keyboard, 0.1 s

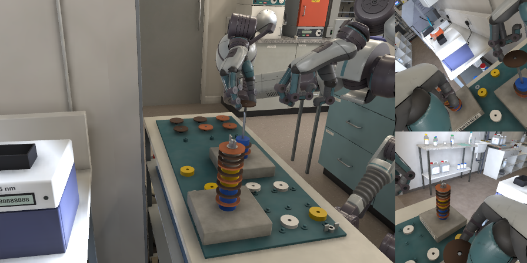R 147 283 914, 31 90 -30, -68 -1 -73, 31, tips 22 22 153, 22 93 155, 9 55 82. L 267 244 755, 0 100 0, 99 0 13, 28, tips 25 -25 133, 25 -92 135, 8 -55 93. Camera 506, 1 39 92, 100 -3 0

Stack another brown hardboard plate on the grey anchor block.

R> f13 x15 L> a11 f7 w3 i1
